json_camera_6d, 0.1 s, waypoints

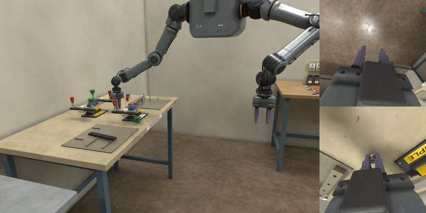R -329 6 1884, 3 96 28, -83 18 -52, 16. L 502 69 1173, 3 96 27, -96 -6 28, 41. Base. Camera 544, -3 -96 -28
{"right": {"position": [-0.329, 0.006, 1.884], "rotation": [0.551, 0.216, -0.806, -0.834, 0.180, -0.522], "gripper": 0.016}, "left": {"position": [0.502, 0.069, 1.173], "rotation": [-0.287, 0.270, -0.919, -0.957, -0.055, 0.283], "gripper": 0.041}, "base": [0.000, 0.000, 0.000]}

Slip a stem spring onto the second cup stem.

{"right": {"position": [-0.331, -0.037, 1.870], "rotation": [0.543, 0.213, -0.812, -0.839, 0.180, -0.513], "gripper": 0.007}, "left": {"position": [0.502, 0.069, 1.173], "rotation": [-0.293, 0.272, -0.917, -0.956, -0.052, 0.290], "gripper": 0.041}, "base": [0.000, 0.000, -0.001]}
